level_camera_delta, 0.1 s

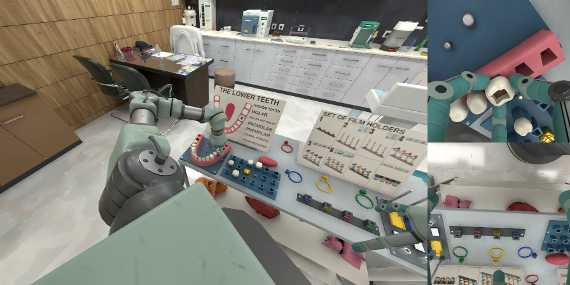R 405 391 59, 0 100 0, -58 0 82, 142, tips 0 -82 147, 71 41 147, -71 41 147. L 27 602 515, 7 100 5, 67 -8 73, 27, tips 0 22 146, 18 -9 145, -19 -10 146. Base. Head 54 46. Camera 647, 0 72 69, 100 0 0

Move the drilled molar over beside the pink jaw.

R500500500 L500498499500500500502t500501500i502498500m498498500 B500500500
